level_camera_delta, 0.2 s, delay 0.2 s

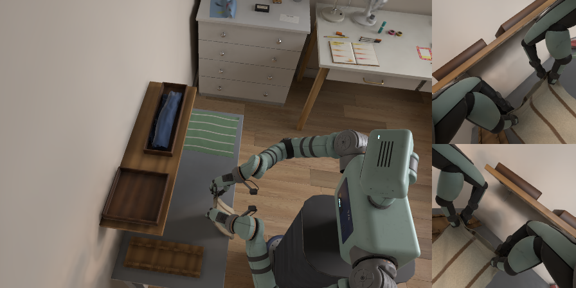R 39 1149 530, -33 92 -22, -94 -34 -4, 0, tips 14 27 104, 18 37 104, 5 38 105. L 26 1147 441, -26 92 30, 89 34 -29, 0, tips 13 -24 104, 17 -37 103, 3 -36 105. Base. Camera 2111, 3 83 55, 100 -4 0

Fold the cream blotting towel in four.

R494505501500500501500t500516495i497491495m499494497 L494505500501500502500t500493499i500503499m500501499 B500500500
